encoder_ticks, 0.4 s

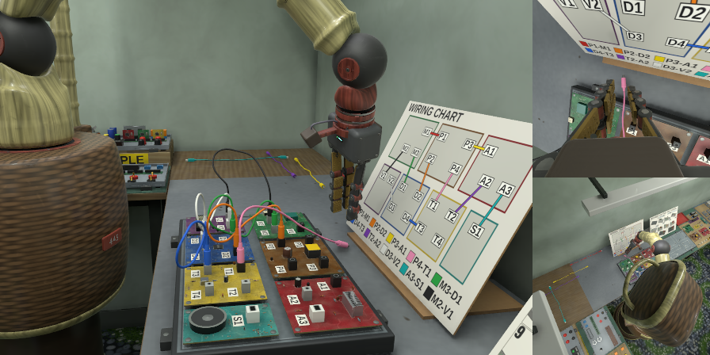R joints 0 26 41 70 26 48 -57, 655 88 899, -4 33 -94, 62 -74 -28, 22. Torso joints 256. Base. Camera 711 -701 1160, -25 93 -26, 96 26 1
2053,2340,2515,2848,2346,2597,1395,22,256,0,0,2048

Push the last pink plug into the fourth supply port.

2042,2372,2537,2838,2368,2550,1378,22,256,0,0,2048
